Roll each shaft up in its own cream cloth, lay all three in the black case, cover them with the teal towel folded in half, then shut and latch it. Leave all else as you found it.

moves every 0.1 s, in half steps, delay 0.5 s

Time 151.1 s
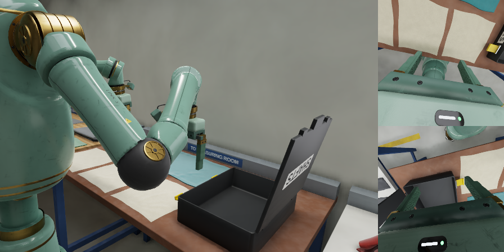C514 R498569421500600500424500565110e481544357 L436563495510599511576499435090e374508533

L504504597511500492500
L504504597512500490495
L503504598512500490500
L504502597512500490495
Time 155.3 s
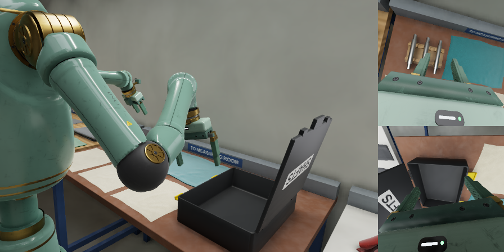C514 R511571424530596499414527544110e480546359 L440567588537582543576500435052e352516539

R530442576479444433500e488516514
R516436583478444430500e486516513
R502434582480448429500e485514508
R487440581484452431500e486510502
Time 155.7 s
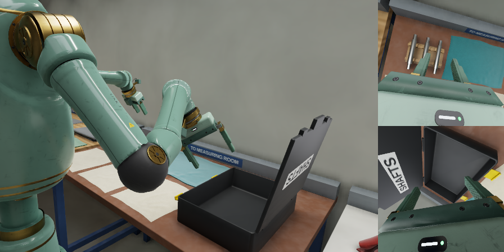C514 R523568432560580506420559513110e480548362 L440567588537582543576500435052e352516539

R465444585485450429500e488510498
R440450590484446431500e488510496
R413460595482442430500e487508495
R388472595480438429500e487508495
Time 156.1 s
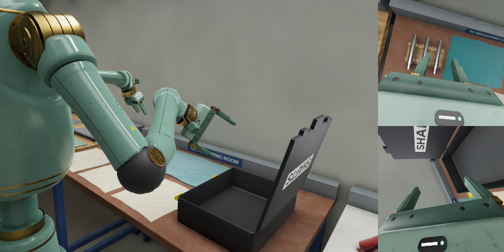C514 R530557448585547524458587475110e478550365 L440567588537582543576500435052e352516539

R369490588476434429500e491506495
R388504577459438414500e513490496
R433518564442446391500e543464495
R473534547435452374500e561446495
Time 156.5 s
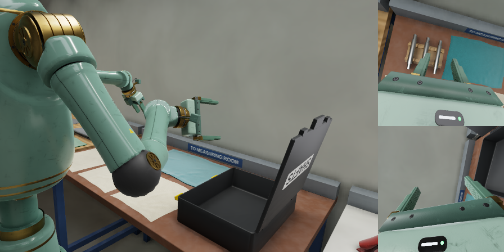C514 R524545466585509552516589458110e476552366 L440567588537582543576500435052e352516538

R494550524436454370500e561440491
R502560505440452372500e556436491
R454536506455440378500e551442502
R384500510475422388500e546452519
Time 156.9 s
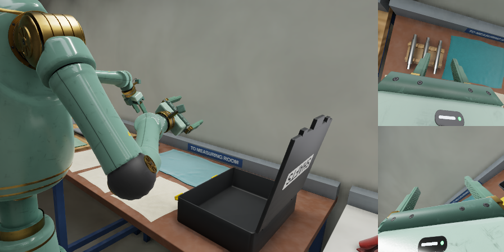C514 R500542484552486584575554463110e475553366 L440567588537582543576500435052e352516539

R345488499487410394500e542456528
R349496478494406398500e536456530
R373512454499410402500e533458528
R401524435501410406500e530456525
